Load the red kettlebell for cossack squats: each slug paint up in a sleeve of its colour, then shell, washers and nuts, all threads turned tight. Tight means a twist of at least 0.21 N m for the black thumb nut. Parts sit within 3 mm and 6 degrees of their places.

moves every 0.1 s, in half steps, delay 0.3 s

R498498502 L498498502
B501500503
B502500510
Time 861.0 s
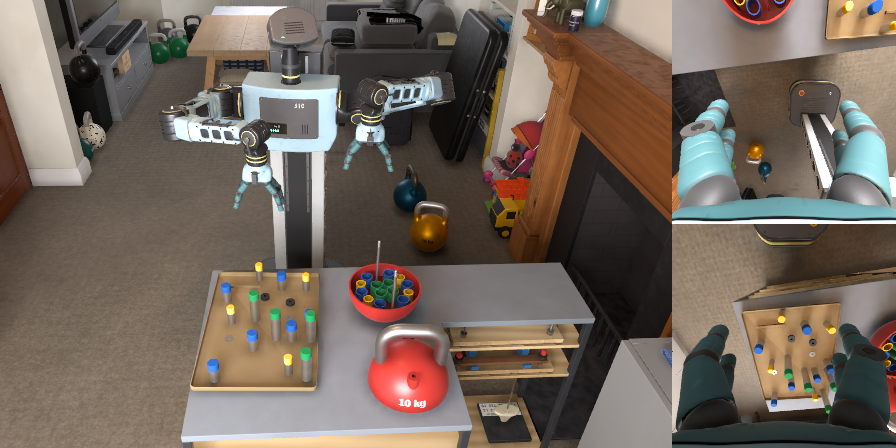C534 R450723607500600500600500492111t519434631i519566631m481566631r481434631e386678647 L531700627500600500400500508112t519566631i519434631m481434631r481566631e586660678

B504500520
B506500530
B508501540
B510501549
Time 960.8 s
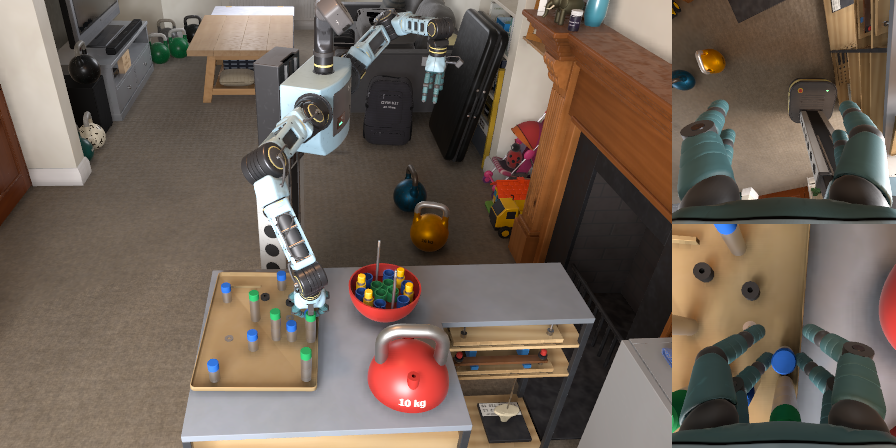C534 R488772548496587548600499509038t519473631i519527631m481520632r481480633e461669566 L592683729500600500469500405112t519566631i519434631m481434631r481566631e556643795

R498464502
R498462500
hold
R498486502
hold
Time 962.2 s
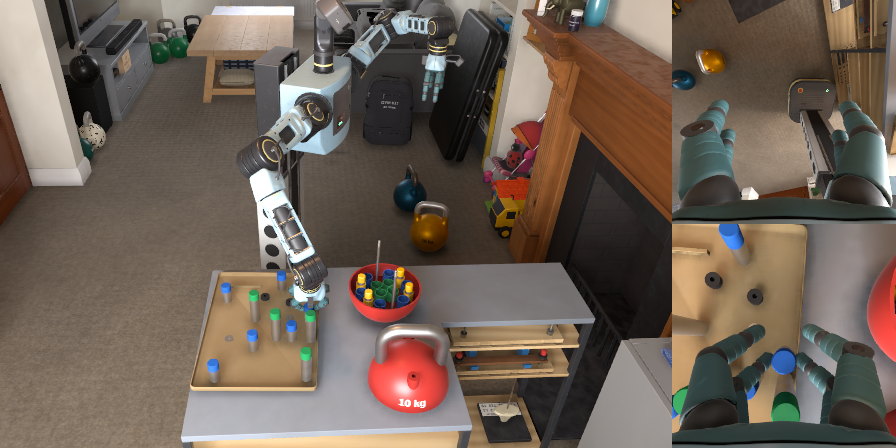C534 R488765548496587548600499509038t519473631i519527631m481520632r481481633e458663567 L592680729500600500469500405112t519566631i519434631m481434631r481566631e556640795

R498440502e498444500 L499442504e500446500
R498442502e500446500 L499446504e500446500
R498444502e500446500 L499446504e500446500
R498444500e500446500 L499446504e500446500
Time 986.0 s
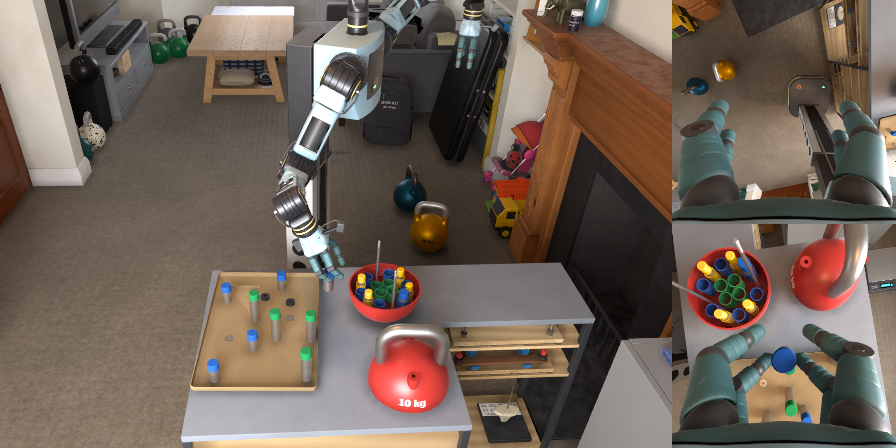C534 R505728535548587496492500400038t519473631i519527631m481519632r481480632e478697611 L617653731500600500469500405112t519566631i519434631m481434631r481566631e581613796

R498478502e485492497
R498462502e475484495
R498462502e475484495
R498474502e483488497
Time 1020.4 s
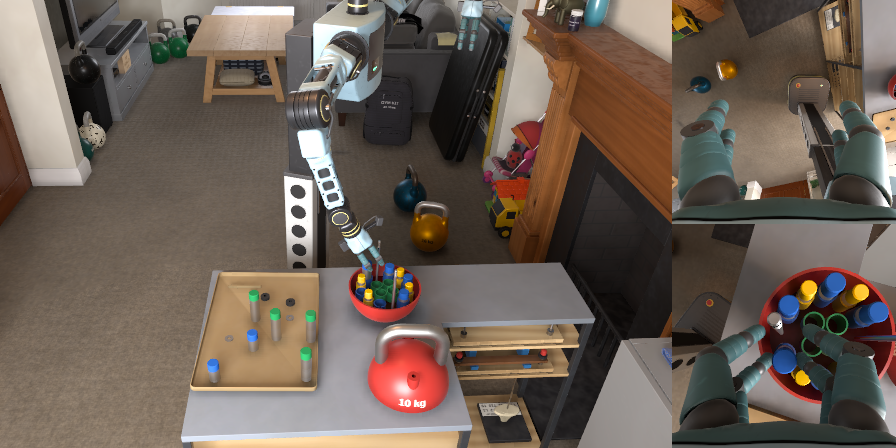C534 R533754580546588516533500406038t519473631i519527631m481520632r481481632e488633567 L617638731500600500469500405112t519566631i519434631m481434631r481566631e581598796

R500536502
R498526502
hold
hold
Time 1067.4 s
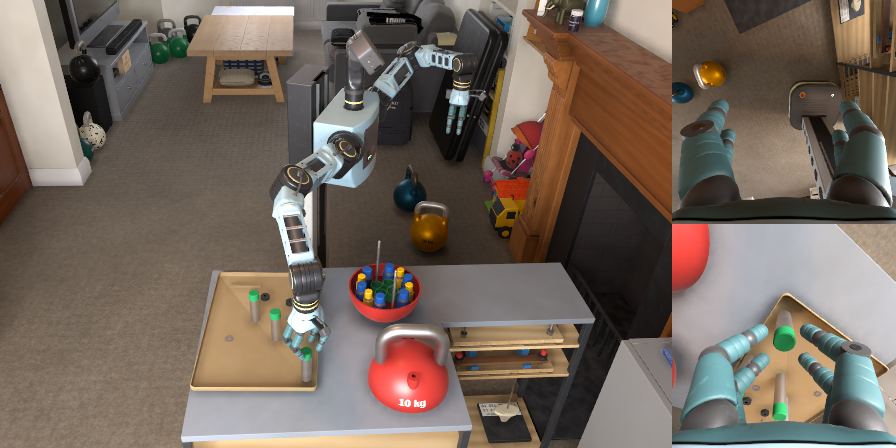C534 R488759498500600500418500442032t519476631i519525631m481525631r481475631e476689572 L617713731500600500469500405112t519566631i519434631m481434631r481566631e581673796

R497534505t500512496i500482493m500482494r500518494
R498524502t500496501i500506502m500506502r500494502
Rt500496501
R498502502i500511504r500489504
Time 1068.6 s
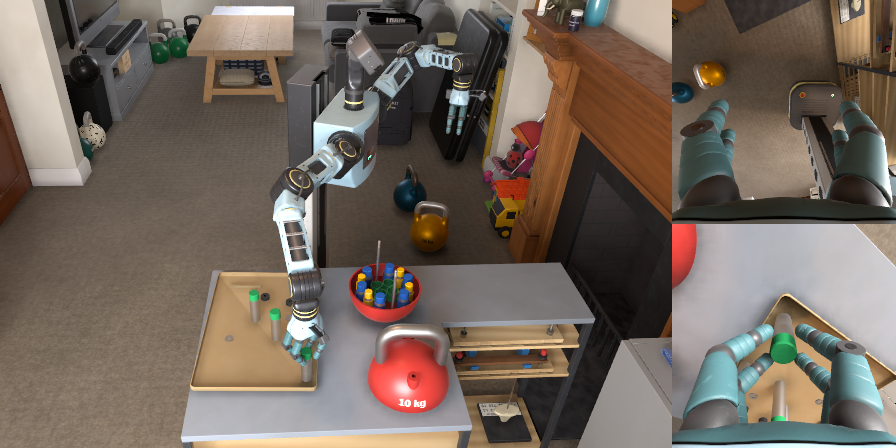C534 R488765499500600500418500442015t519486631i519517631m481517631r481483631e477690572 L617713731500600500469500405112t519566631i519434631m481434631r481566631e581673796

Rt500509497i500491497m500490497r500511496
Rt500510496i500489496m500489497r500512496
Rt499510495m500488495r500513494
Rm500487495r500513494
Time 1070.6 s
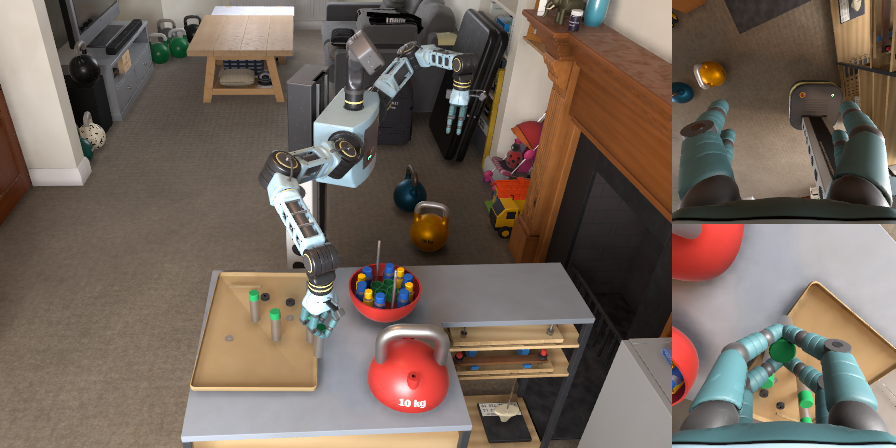C534 R496756510500600500418499442000t519493632i519505629m481505629r481493629e468682579 L617713731500600500469500405112t519566631i519434631m481434631r481566631e581673796

R504490509t499509492i500490495m500491496r500514493
R525478536t499511493i500488494m500488494
R552460568t498514494i500487494m500486493r500514493
R571446594
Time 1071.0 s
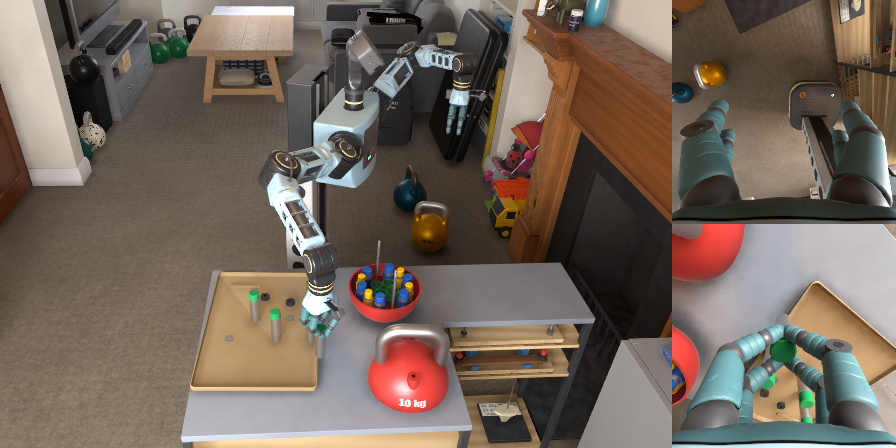C534 R496756510500600500418500442000t519493629i519506629m481506629r481493630e468682579 L617713731500600500469500405112t519566631i519434631m481434631r481566631e581673797

R579440607
R582438611i500497499m500495498r500506497e478468535
R584440610m500493496r500509495
R584440608m500490495r500511494
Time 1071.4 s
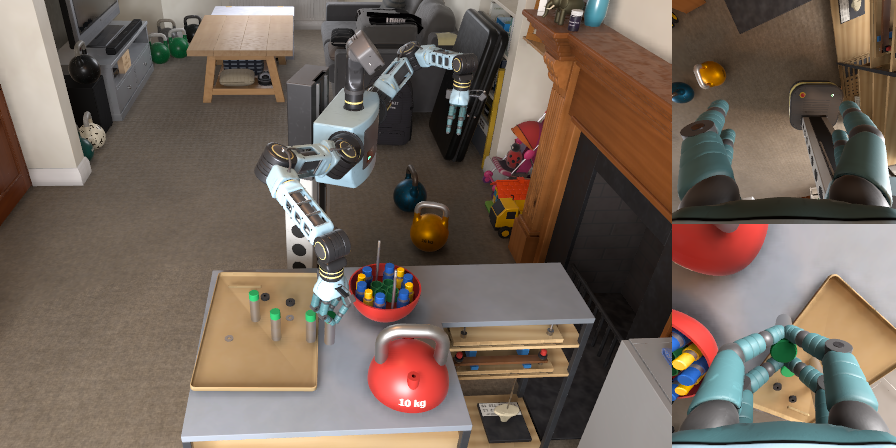C534 R504750520499600499418499443000t519495629i519506629m481506629r481494629e466678582 L617713731500600500469500405112t519566631i519434631m481434631r481566631e581673796

R584438610m500488494r500513493
R584438610m500486493r500514493
R585438612
R582440611502502498500
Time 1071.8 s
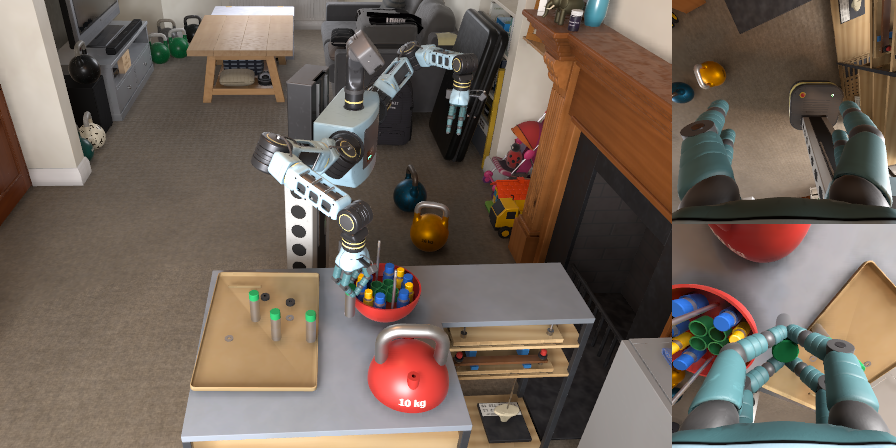C534 R520740539499600499418499443000t519497628i519509630m481507630r481494629e463671588 L617713731500600500469500405112t519566631i519434631m481434631r481566631e581673796

R582442611
R582458609
R577478603
R563518584
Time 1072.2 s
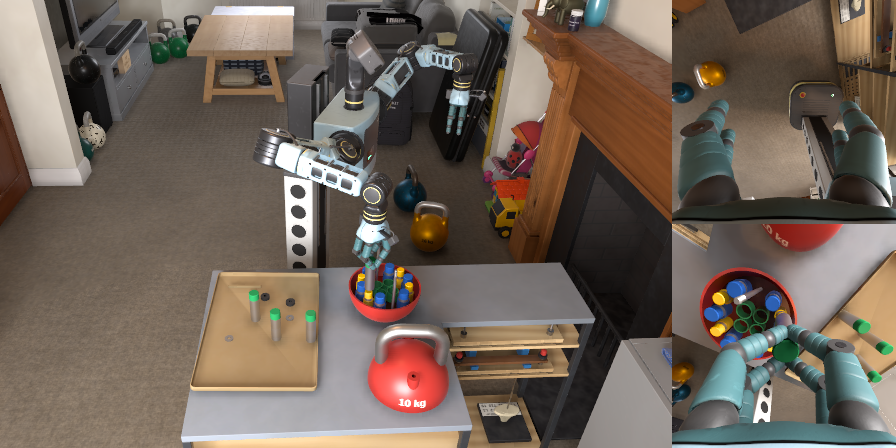C534 R533731556500600499418499443000t519497628i519509630m481507630r481495629e464669589 L617713731500600500469500405112t519566631i519434631m481434631r481566631e581673796

R544552559
R525574534
R509576517
R501556508
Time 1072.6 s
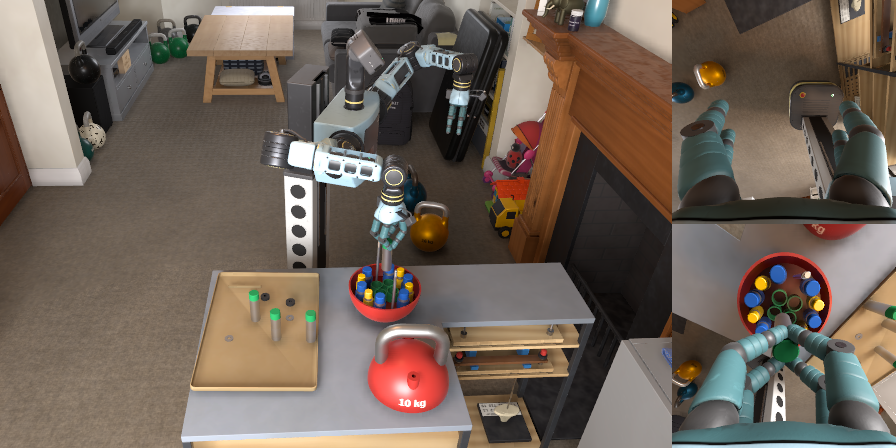C534 R543730569500600499417499443000t519497628i519509630m481507630r481495629e468669585 L617713731500600500469500405112t519566631i519434631m481434631r481566631e581673796

R499532504
hold
R498502502
hold
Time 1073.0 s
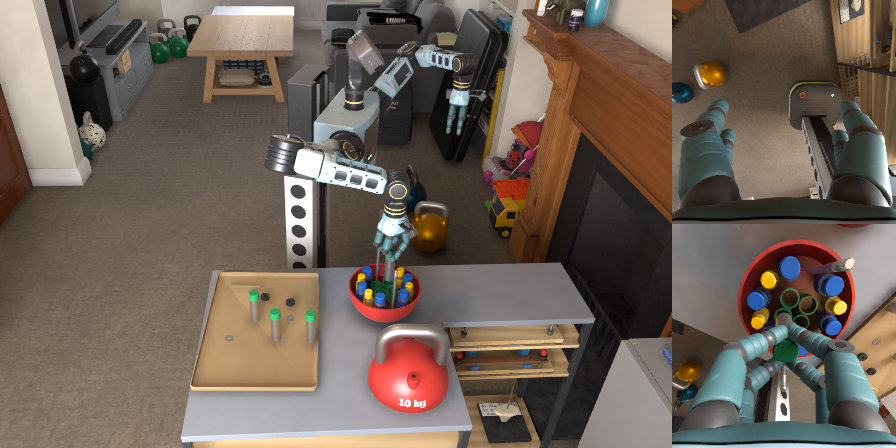C534 R546743572500600500418500443000t519497628i519509630m481507630r481495629e472670582 L617713731500600500469500405112t519566631i519434631m481434631r481566631e581673797

R500498502
hold
hold
hold
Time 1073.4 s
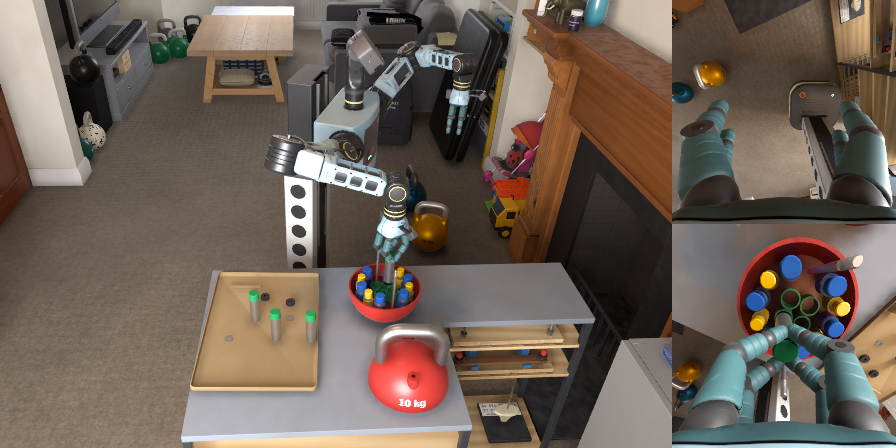C534 R546743572500600500418500443000t519497628i519509630m481507630r481495629e472670582 L617713731500600500469500405112t519566631i519434631m481434631r481566631e581673797

hold
R496498503
R496502503
hold
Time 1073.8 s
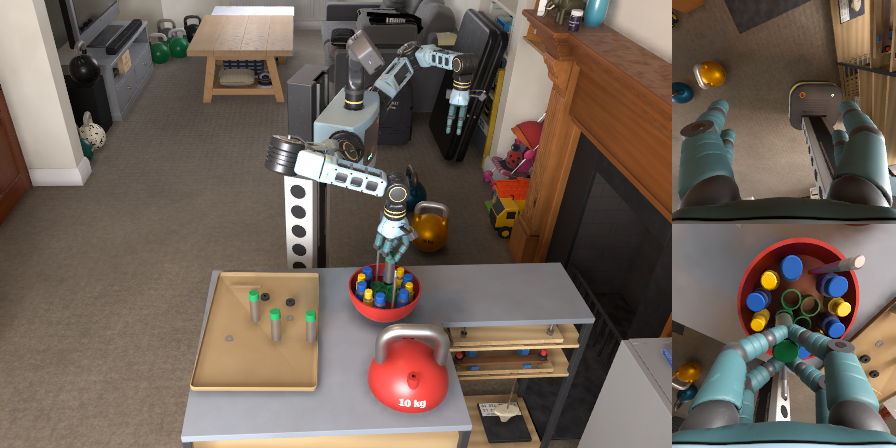C534 R546744572500600500418500443000t519497628i519509630m481507630r481495629e472670581 L617713731500600500469500405112t519566631i519434631m481434631r481566631e581673797

R498502502
hold
hold
hold
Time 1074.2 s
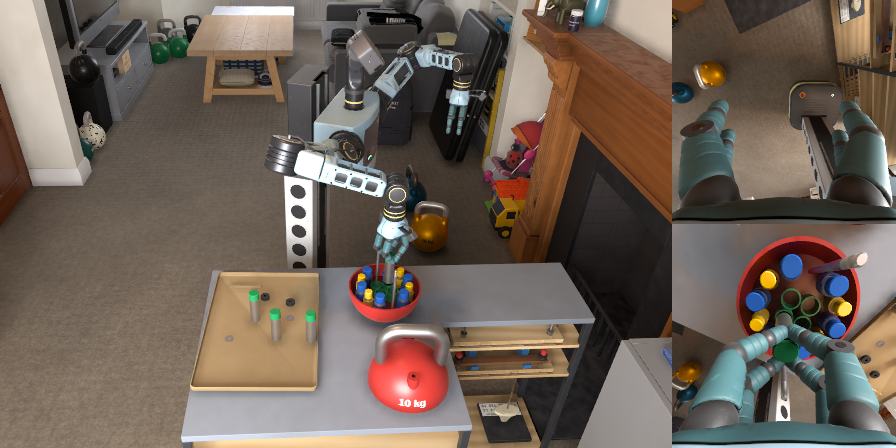C534 R546744572500600500417500444000t519497628i519509630m481507630r481495629e472670581 L617713731500600500469500405112t519566631i519434631m481434631r481566631e581673797

hold
R498502502
R498506500
R498512502
R498512502
R498512502
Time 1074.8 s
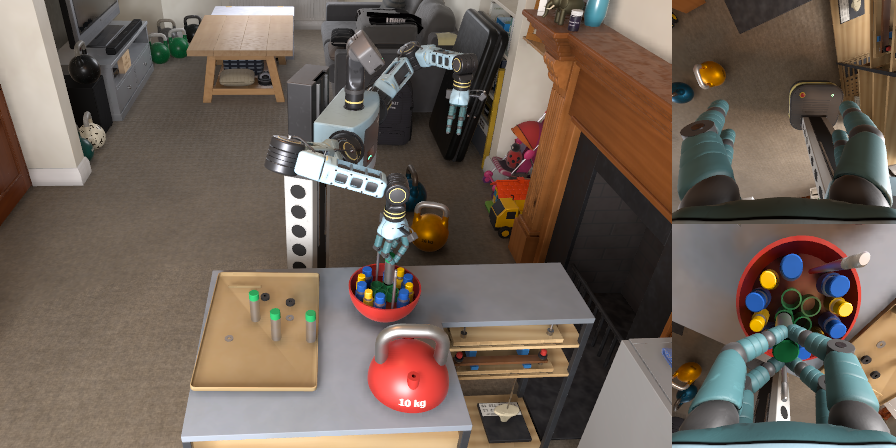C534 R546745572500600500417500443000t519497628i519509630m481507630r481495629e472671581 L617713731500600500469500405112t519566631i519434631m481434631r481566631e581673797

R500512502500500500500
R501516504
R501520504
R499524504
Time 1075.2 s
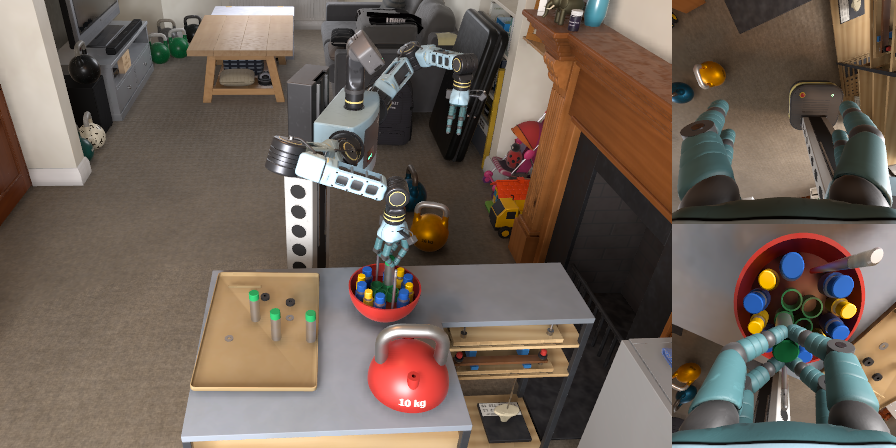C534 R546748572500600500417500444000t519497628i519509630m481507630r481495629e473671580 L617713731500600500469500405112t519566631i519434631m481434631r481566631e581673797

R498526502
R498520502
hold
hold
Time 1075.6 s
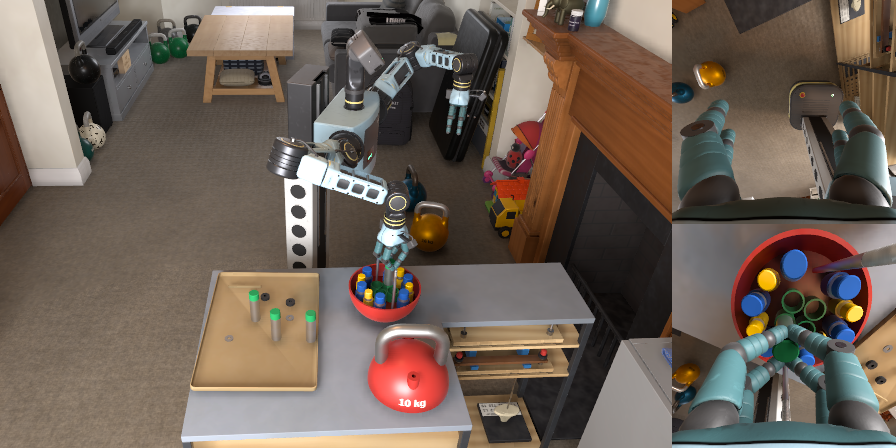C534 R546752572500600500417500443000t519497628i519509630m481507630r481495629e474672579 L617713731500600500469500405112t519566631i519434631m481434631r481566631e581673797

Rm500495498r500502499
Rm500492496
Rm500488494
R498502500t499505497i500497499m500494497r500502499
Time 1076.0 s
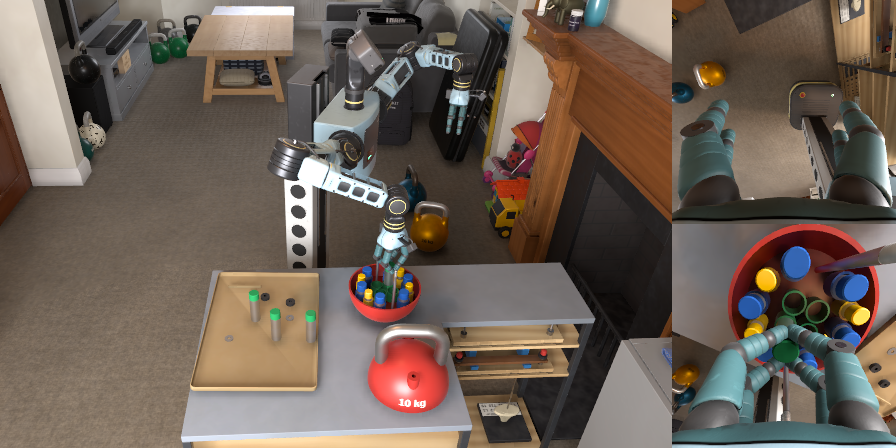C534 R546753572500600500417500444000t519498628i519509630m481507630r481495629e474672579 L617713731500600500469500405112t519566631i519434631m481434631r481566631e581673797

Rt500500501i500501500m500501500r500501500
Rt500497500i500503500m500503500r500499500
Rt500495500i500505500m500505500r500497500
Rm500505500r500496500
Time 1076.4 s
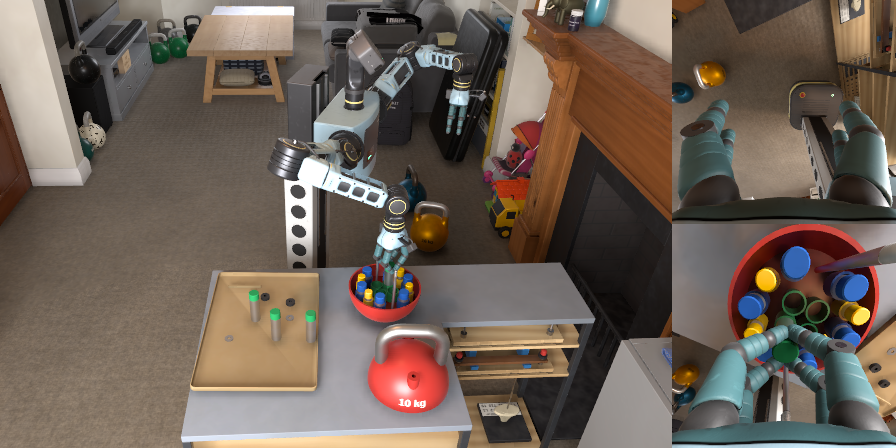C534 R546753572500600500417500443000t519498628i519510630m481506629r481493630e474672579 L617713731500600500469500405112t519566631i519434631m481434631r481566631e581673797

hold
Rt499498501i500501500
Ri500499500m500502501
Rm500501500
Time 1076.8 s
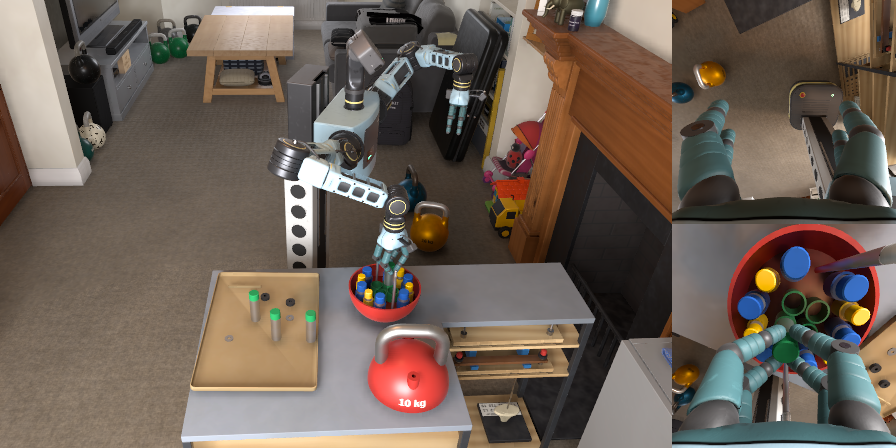C534 R546754572500600500417500444005t519493628i519514630m481511630r481491630e475672579 L617713731500600500469500405112t519566631i519434631m481434631r481566631e581673797

Rt500499500
R498490502m500499500
R498470502t500500499
R498462502
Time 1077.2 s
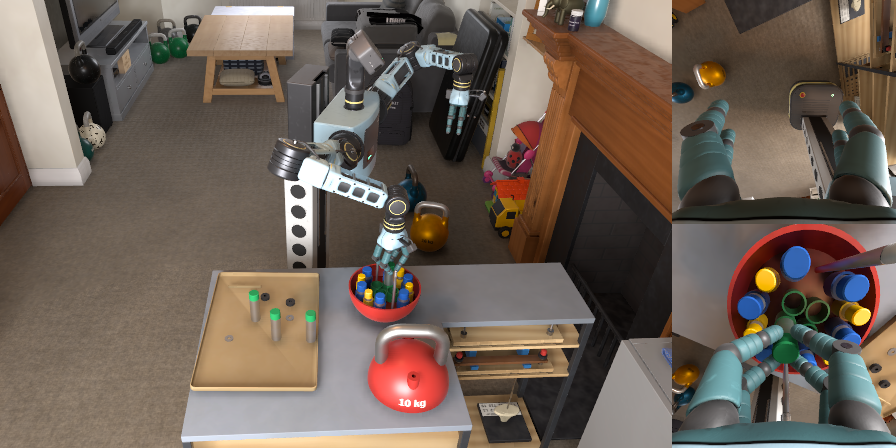C534 R546754572500600500418500443006t518492629i519514630m481513630r481489630e475672579 L617713731500600500469500405112t519566631i519434631m481434631r481566631e581673797

hold
Rt500501500
Rt500498501m500501500r500498500
R498498500t500495503i500501501m500502501r500497501
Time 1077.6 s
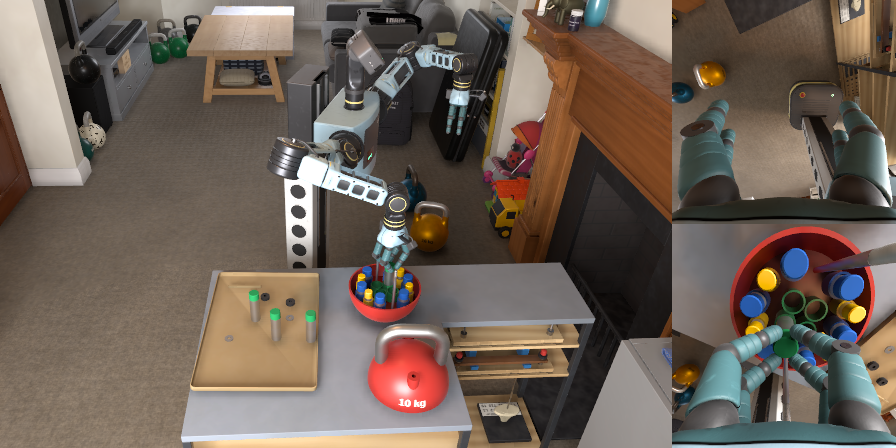C534 R546751572500600500418500443006t518491628i519514630m481512630r481489630e474671580 L617713731500600500469500405112t519566631i519434631m481434631r481566631e581673797

Rm500503501r500496501
R498498500t500495502
R498492500i500501500 L498494500
R498484500e499492496 L498484500e500484500
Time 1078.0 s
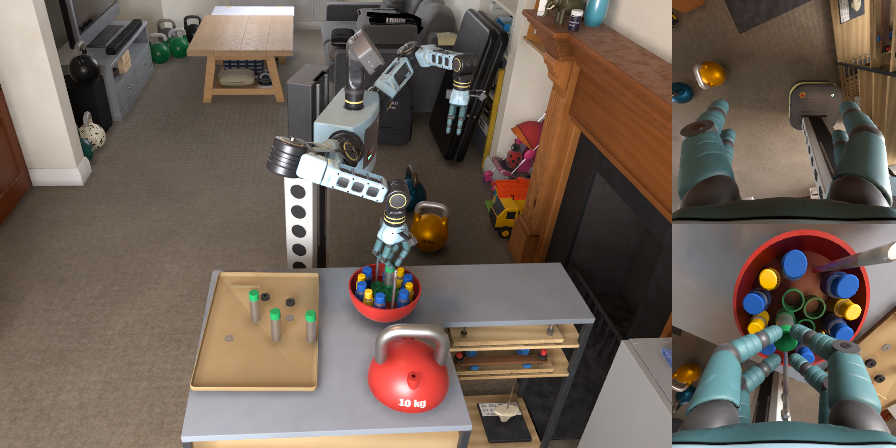C534 R546749572500600500418500443009t518489630i519514631m481513630r481488630e473671580 L617713731500600500469500405112t519566631i519434631m481434631r481566631e581673796

R498470500e499478496 L498470500e500470500
R498456500e501460496 L498456502e500454500
R498444502e500448500 L498444502e500446500
R498432502e498442502 L498432502e500440498
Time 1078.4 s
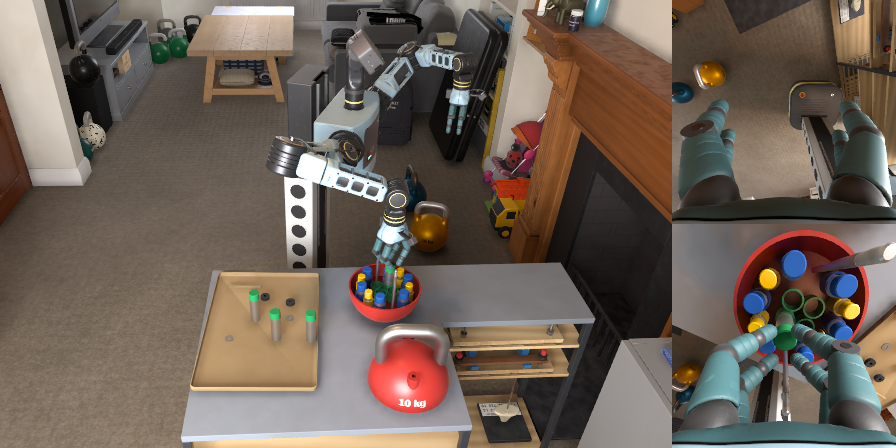C534 R546748572500600500418500443013t518485631i519515631m481515631r481486631e473671580 L617712731500600500469500405112t519566631i519434631m481434631r481566631e581672796

R498430502e498442502 L498430500e500440498
R498434500e500444500 L498434500e500440498
R498440500e502444500 L498440500e500442500
R498442500e502444500 L498442500e500442500
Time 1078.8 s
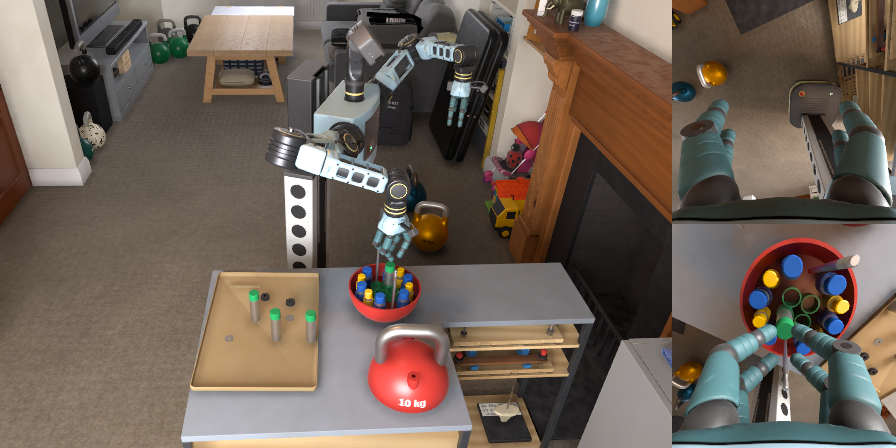C534 R546738572500600500417500443014t518485631i519515631m481515631r481485631e473661580 L617702731500600500469500405112t519566631i519434631m481434631r481566631e581662796

R498446500e502444498 L498446502e500444500
R498442500e502442500 L498440502e500442500
R498444500e502442498 L498444502e500444500
R498442502e502442500 L498442500e500442500
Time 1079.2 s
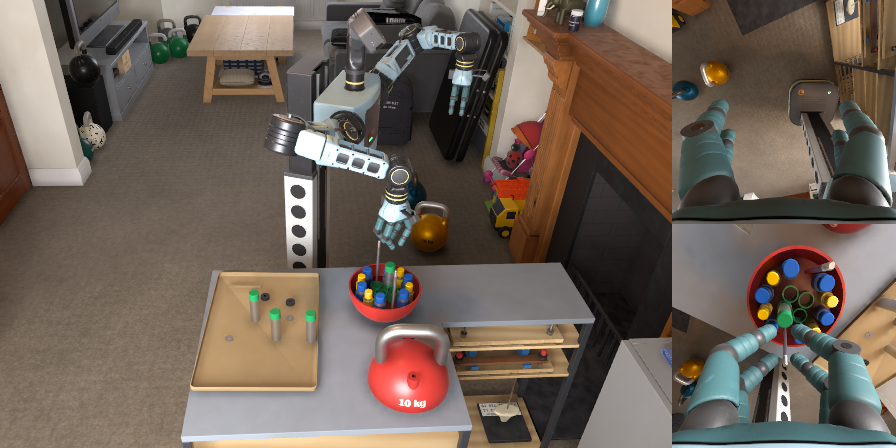C534 R546730572500600500417500443014t518485631i519515631m481515631r481485631e472654580 L617694731500600500469500405112t519566631i519434631m481434631r481566631e581655796

R498442502e502444500 L498444500e500444500
R500442502e502446500 L498444500e500444500
R498444500e502446500 L498444502e500446500
R498446500e502446498 L498446502e500446500
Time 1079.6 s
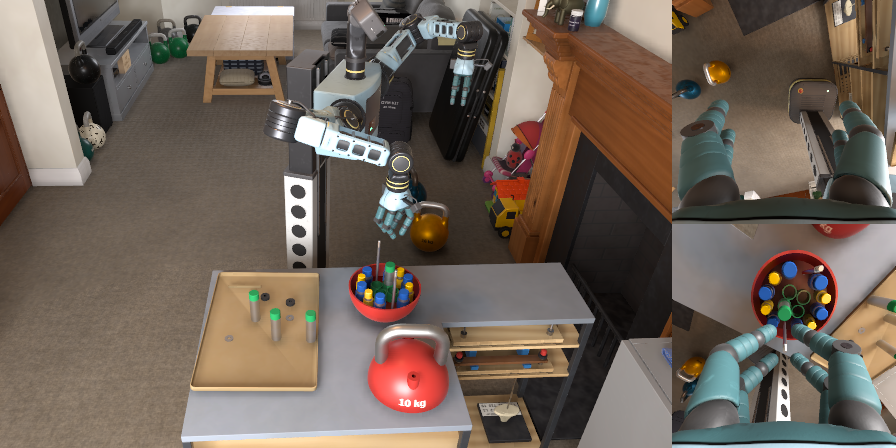C534 R546721572500600500417500444014t518485631i519515631m481515631r481485631e472645580 L617684731500600500469500405112t519566631i519434631m481434631r481566631e581646796

R498446500e502444498 L496444503e500444500
R498442500e502444498 L496442501e500442500
R498442500e502442500 L498442500e500442500
R498446502e502444498 L498448500e500444500
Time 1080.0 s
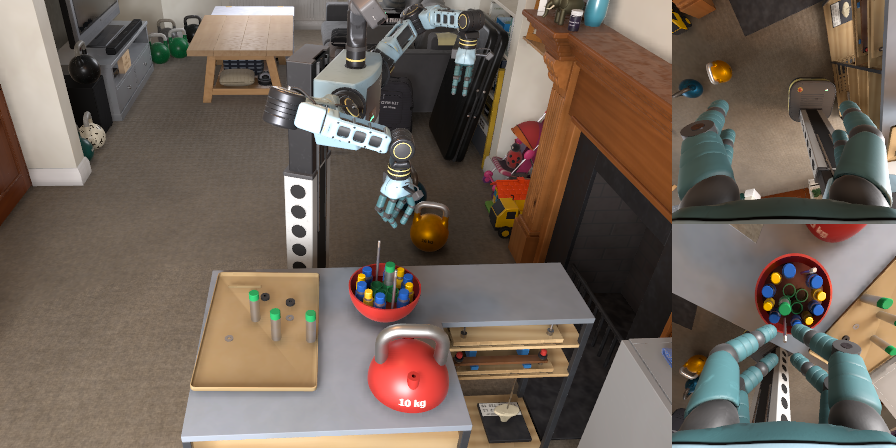C534 R546711572500600500417500443014t518485631i519515631m481515631r481485631e473634580 L617674731500600500469500405112t519566631i519434631m481434631r481566631e581635796

R498458502e504448497 L498458502e500450502
R498470502e504462497 L498472502e500464502
hold
hold
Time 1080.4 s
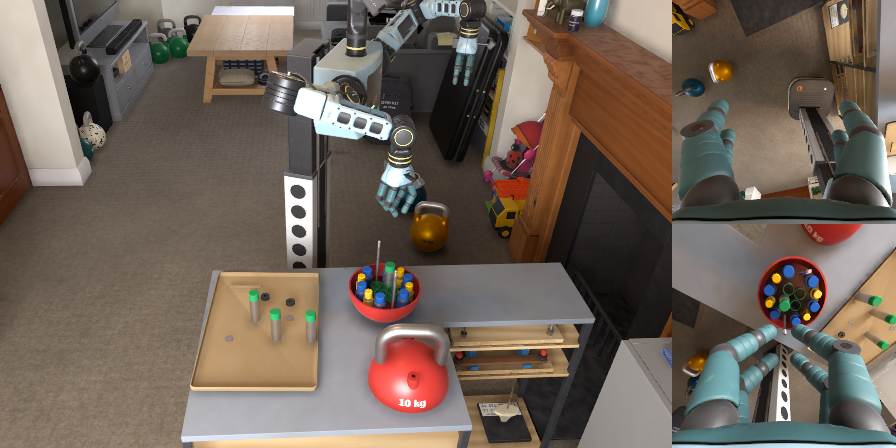C534 R546702572500600500417500443014t518485631i519515631m481515631r481485631e473625580 L617666731500600500469500405112t519566631i519434631m481434631r481566631e581626796

L498496500
R498498500
hold
hold
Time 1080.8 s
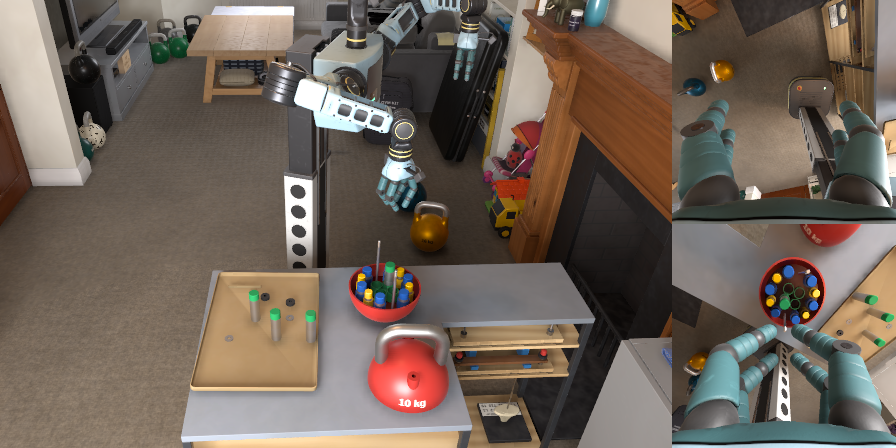C534 R546699572500600500418500443014t518485631i519515631m481515631r481485631e473622580 L617663731500600500469500405112t519566631i519434631m481434631r481566631e581623797

R482514489500502500500t500496500i500504500m500504500r500495500
R463532477t500494500i500506500m500506500r500494500
R440556461500504500500
R423572449500506500500
R414582443500508500500
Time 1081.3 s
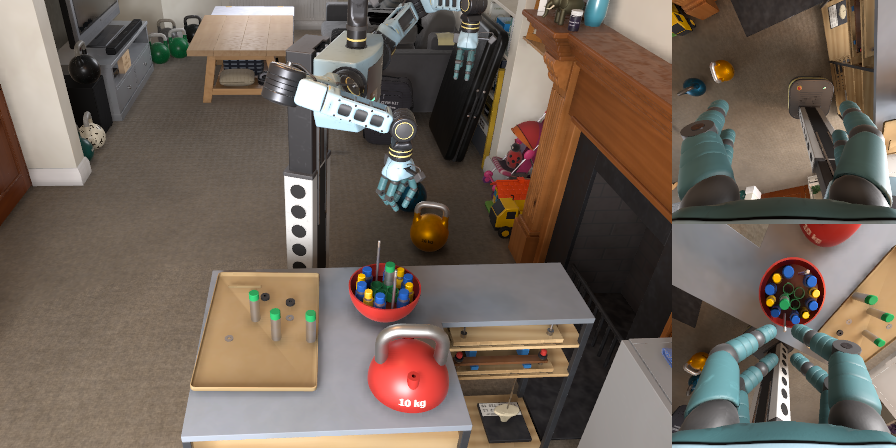C534 R545700572500600500417500444017t518483631i519517631m481516631r481484631e472622581 L617663731500600500469500405112t519566631i519434631m481434631r481566631e581623796

R409586440500508500500
R409586438498508500500
R409586440498506500500
R407586440498506500500
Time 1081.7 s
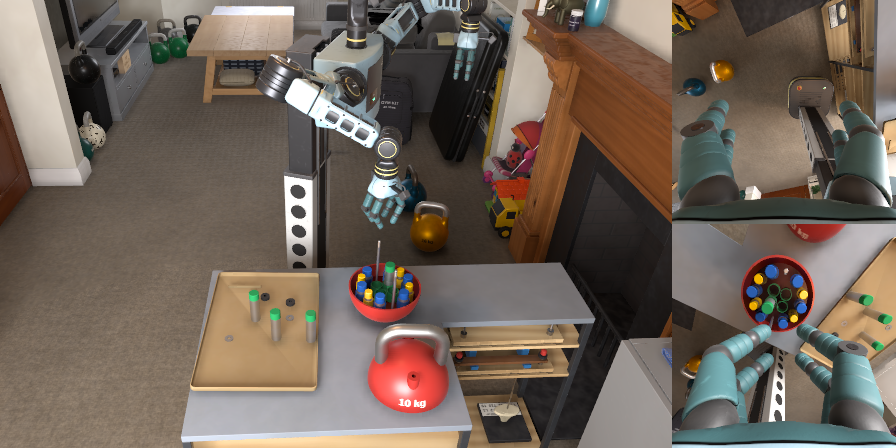C534 R534712564500600501415501447026t518479631i519521631m481521631r481480631e470620584 L617663731500600500469500405112t519566631i519434631m481434631r481566631e581623796

R407586440498506500500
R407586438498508500500
R407586438498508500500
R409588438498508500500
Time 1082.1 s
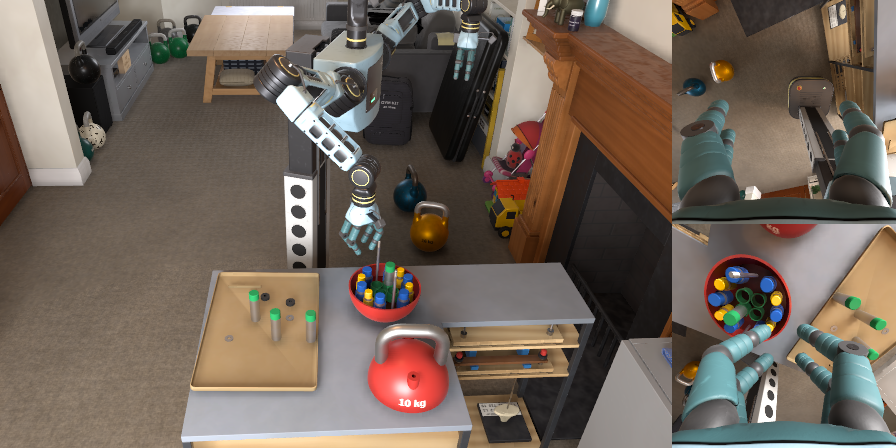C534 R521725555500600501414501449026t518479631i519521631m481521631r481480631e469621583 L617663731500600500469500405112t519566631i519434631m481434631r481566631e581623796

R409588440498508500500
R411586440
R413584441498506502500
R430578452
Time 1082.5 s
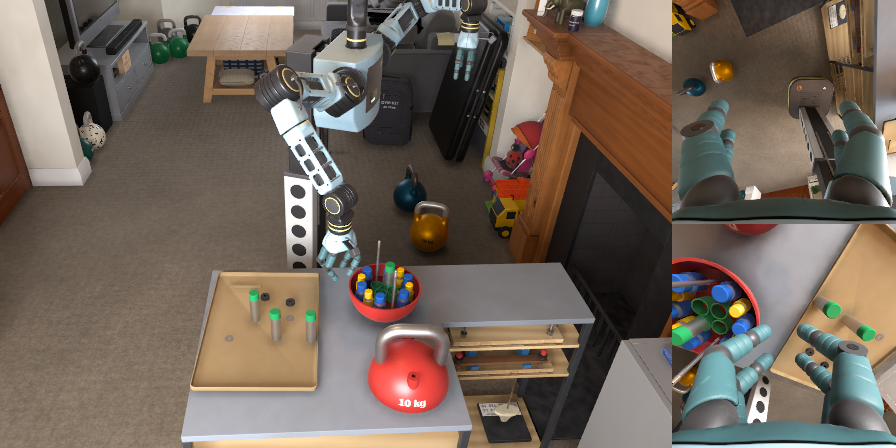C534 R505741543501600501411501454026t518479631i519521631m481521631r481480631e471628579 L617663731500600500469500405112t519566631i519434631m481434631r481566631e581623796

R451566467496504501500
R474544481
hold
hold
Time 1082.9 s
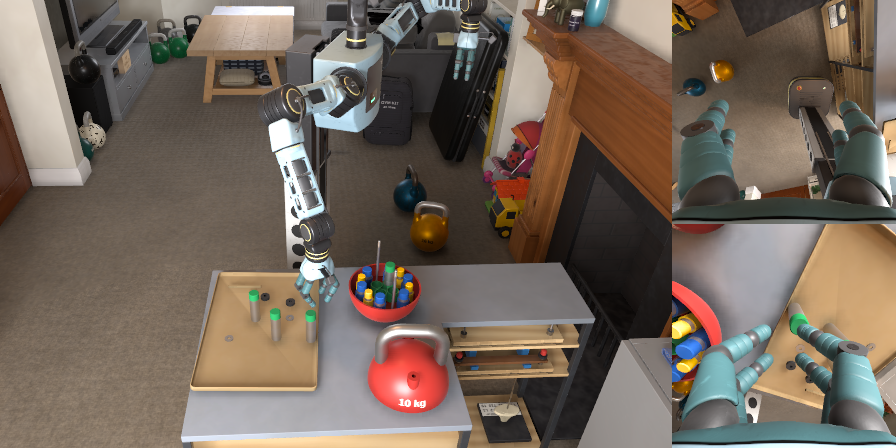C534 R492754535500600501410501456026t518479631i519521631m481521631r481480631e473638574 L617663731500600500469500405112t519566631i519434631m481434631r481566631e581623796

hold
hold
hold
R501512504
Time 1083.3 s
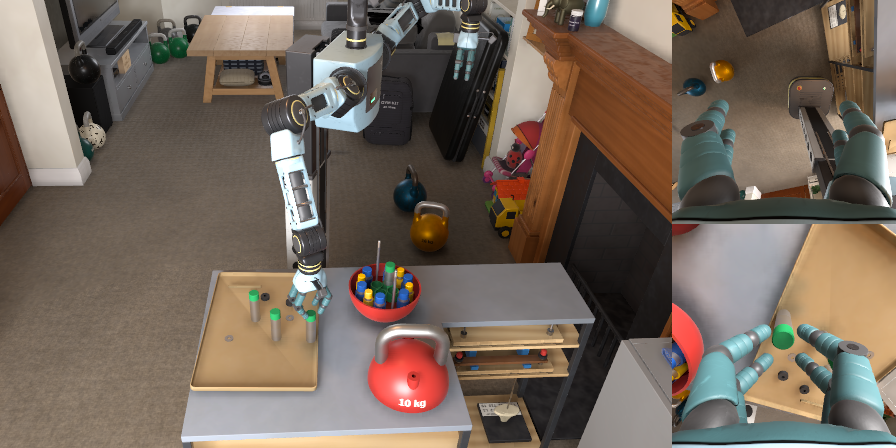C534 R489759533500600500410500457026t518479631i519521631m481521631r481479631e474640573 L617663731500600500469500405112t519566631i519434631m481434631r481566631e581623796

R501526504
R501536504
R500536502
R498526502500500500500
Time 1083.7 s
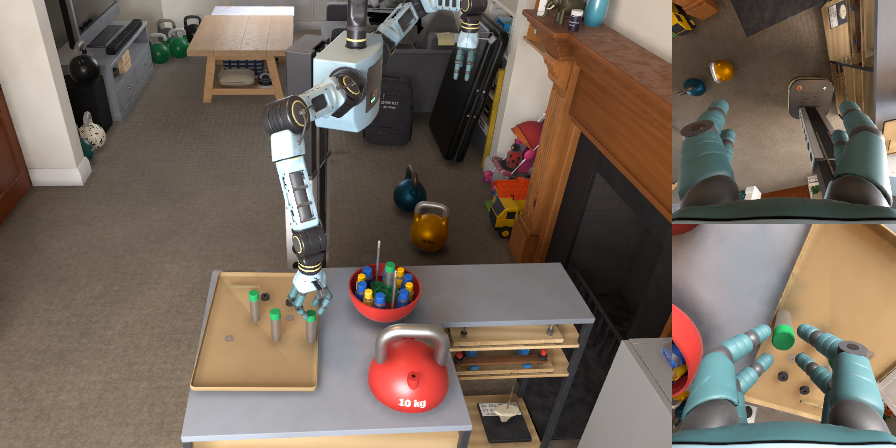C534 R490760533500600500410500457026t518479631i519521631m481521631r481479631e475641573 L617663731500600500469500405112t519566631i519434631m481434631r481566631e581623796

hold
R498504502
hold
hold
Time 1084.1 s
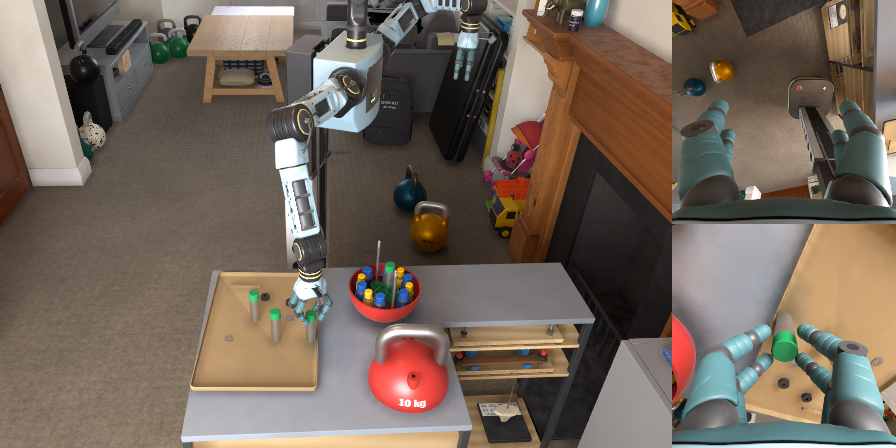C534 R490765533500600500410500457026t518479631i519521631m481521631r481480631e477645571 L617663731500600500469500405112t519566631i519434631m481434631r481566631e581623796

Rt500508500i500493500m500492500r500508500
Rt500515499i500490499m500490499r500510499
Rt500516499i500489499m500490499r500510499
Rt500511499i500489498m500489498r500511498
Rt500508498i500489498m500490498r500510498
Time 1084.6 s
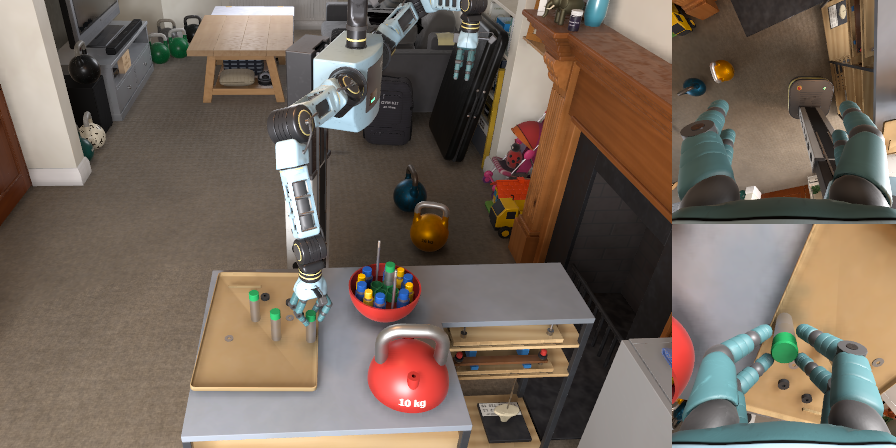C534 R490765533500600500410500457015t518485631i519517631m481516631r481484631e477645571 L617663731500600500469500405112t519566631i519434631m481434631r481566631e581623796

Rt500509496i500491497m500489496
Rt500510495i500488496m500487495r500510497
Rt500510493i500486493m500486493r500513494
Rt500510493m500486493r500514493
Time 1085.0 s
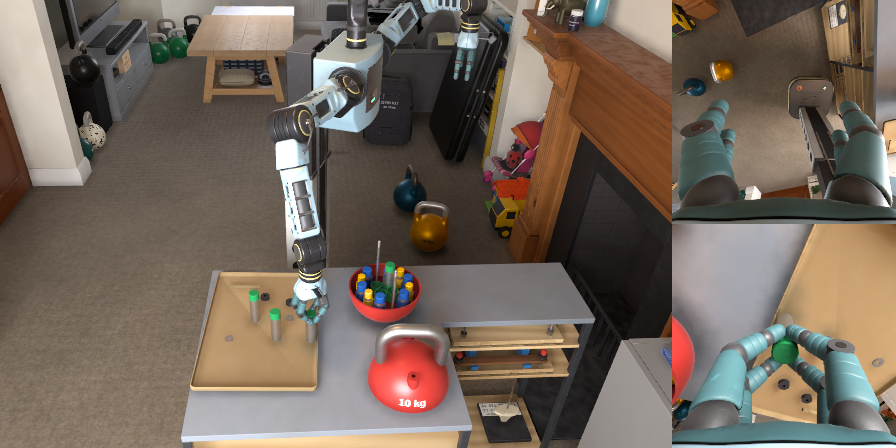C534 R490765533500600500410500457000t519494631i519509630m481509630r481492630e477645571 L617663731500600500469500405112t519566631i519434631m481434631r481566631e581623796

Rt499509493i500487494m500486493r500514493
Rt498508495i500493497
hold
Rt499500502i500495498m500494497r500505497
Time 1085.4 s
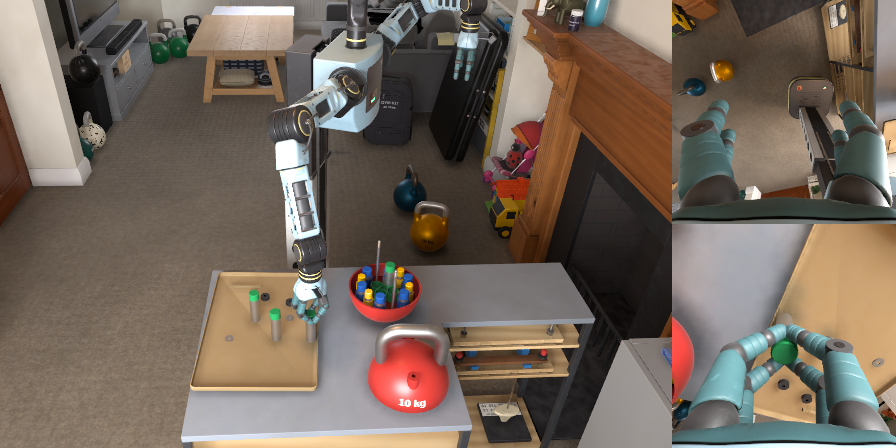C534 R490766533500600500410500457000t519496629i519508630m481507629r481494629e477645571 L617663731500600500469500405112t519566631i519434631m481434631r481566631e581623796

Rt499500503m500491496r500507496
R498484502i500494498m500488494r500508495
R498462502t498502501i500490495m500486492r500510494e474480515
R498436502t498504499i500486493r500512494e466462523
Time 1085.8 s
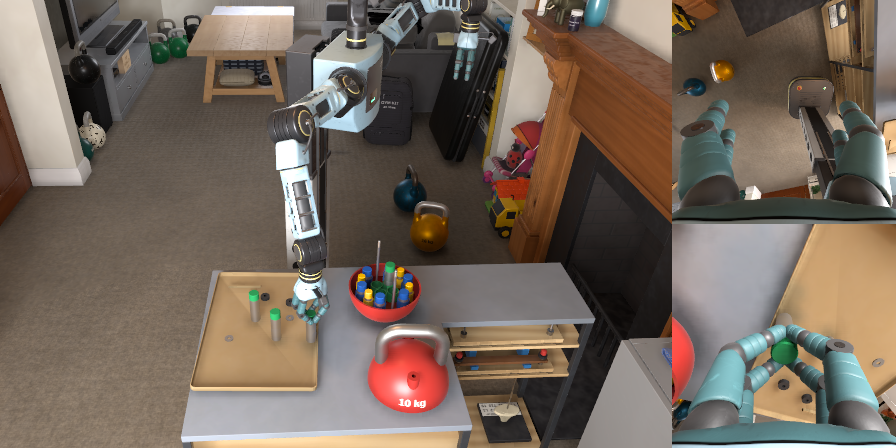C534 R490765533500600500410500457000t519495629i519508630m481507629r481494630e478645571 L617663731500600500469500405112t519566631i519434631m481434631r481566631e581623796

R498416502t498506496i500486493m500486493r500514493
R499418504
R500442502
R500468502t500505496i500495497m500496498r500506498
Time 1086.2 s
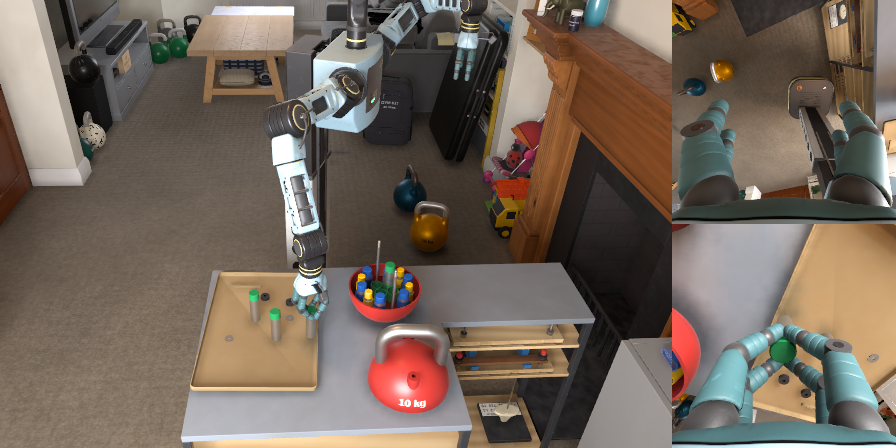C534 R490760533500600500410500457000t519494632i519506629m481505629r481493629e475642573 L617663730500600500469500405112t519566631i519434631m481434631r481566631e581623796

Rt500507494i500493496m500494497r500509496
Rt500509492i500491494m500491495r500513494
Rt500511492i500488494m500489494r500514493
R501490504t499513492i500486493m500487493
